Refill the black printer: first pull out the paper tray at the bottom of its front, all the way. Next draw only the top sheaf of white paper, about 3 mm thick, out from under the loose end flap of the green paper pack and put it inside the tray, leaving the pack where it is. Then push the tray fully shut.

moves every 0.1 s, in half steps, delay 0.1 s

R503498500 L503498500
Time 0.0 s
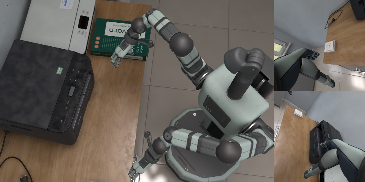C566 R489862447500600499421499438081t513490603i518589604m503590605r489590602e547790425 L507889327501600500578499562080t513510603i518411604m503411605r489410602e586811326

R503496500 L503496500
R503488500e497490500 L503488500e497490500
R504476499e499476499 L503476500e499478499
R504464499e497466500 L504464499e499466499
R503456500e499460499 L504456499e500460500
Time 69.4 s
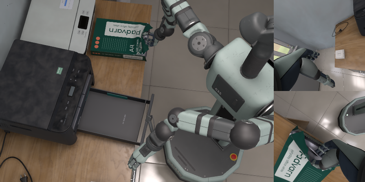C566 R515917513416539538533592478023t513521604i517557605m503557605r490560602e538806502 L507838327501600500578499562080t513510603i518411604m503411605r489410602e585760326

R497502506479482507500r500496500
R493500504490472507500t500501500e487528493 Le500500503
R491500503498466507500r501496499e510520504 Le499500504
R491500503503464509500r500496499
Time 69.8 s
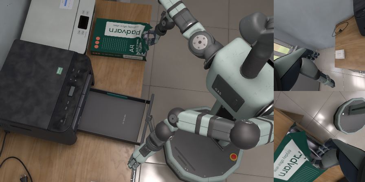C566 R515918514411541519534589469022t513522604i517557605m504557605r489559603e535810500 L506838327501600500578499562080t513510603i518411604m503411605r489410602e585760326

R494500500507464507500
R497498497510464504500r500497499
R497498497511464503500
R496498499511464503500t499499501i501500501r501500500
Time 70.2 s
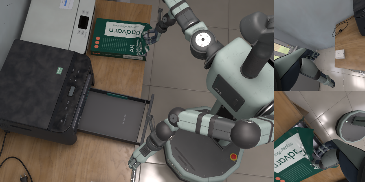C566 R514918514407537498537591483022t513522604i517557605m504557605r489555602e540812503 L507838327501600500578500562080t513510603i518411604m503411605r489410602e586760327

R496498499511464503500r500502501
R497496497511464503500
R497496497511464503500i500499500
R494498497511464503500t499499500m500499500r500501500
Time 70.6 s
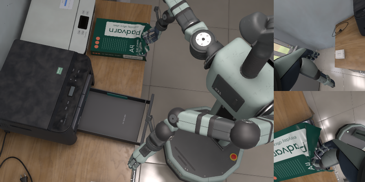C566 R514918514409537480538593499023t513522605i518558606m503557605r489556602e542813503 L507838327501600500578499562080t513510603i518411604m503411605r489410602e585760327

R494498497510466504500i499498500
R496498496508472503500
R496498496506484503500t499500499i499497499
Ri500497499
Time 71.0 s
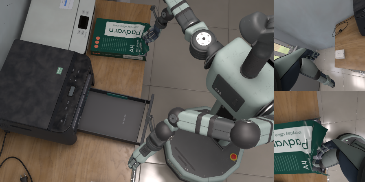C566 R514918514416538462535593515023t512522605i518558606m503557605r489557602e542813503 L507838327501600500578499562080t513510603i518411604m503411605r489410602e585760327

hold
hold
hold
Rt501500500
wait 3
R499498493501504501500
R503500492503510500500t501500501
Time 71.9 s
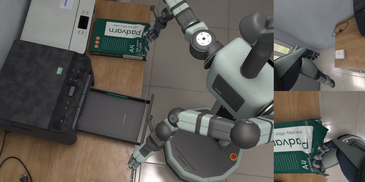C566 R514918514416538462534593516022t512522604i518556605m503556605r489557602e542813503 L507838327501600500578499562080t513510603i518411604m503411605r489410602e586760327

R506502492504514501500
R507502490506516500500
R509502492508520500500
R509502492510522499500t500499500i500499500
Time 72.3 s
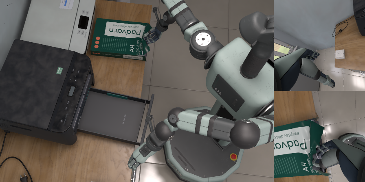C566 R516918513412539472536592516021t513522605i518556605m503556605r489557602e540813503 L506838327501600500578499562080t513510603i518411604m503411605r489410602e586760327

R507502493510520499500
R507502493507516499500
R506500497504510499500
hold
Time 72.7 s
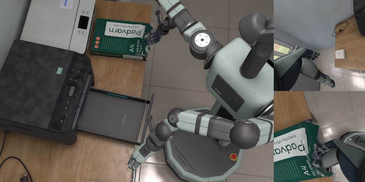C566 R517919512410541486539591516022t513522605i518557605m503556605r489557602e535813500 L506838327501600500578499562080t513510603i518411604m503411605r489410602e586760327

hold
hold
hold
hold
